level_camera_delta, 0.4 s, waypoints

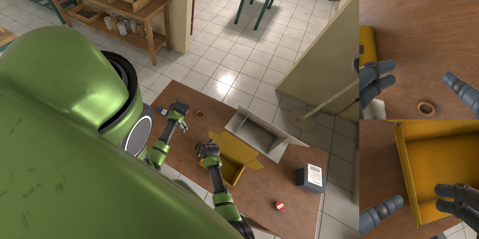R 169 939 262, 33 94 -1, 69 -25 -68, 40, tips 0 -29 129, 12 27 130, -12 28 130. L -4 858 415, 19 96 -18, -71 26 65, 65, tips 0 42 141, 12 -40 142, -12 -41 142. Base. Camera 1810, 0 88 48, 100 0 0

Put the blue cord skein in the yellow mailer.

R501490500500500499501t500500500i500500500m500501500 L500500500500500500501t500500501i500500500m500500500 B500500500
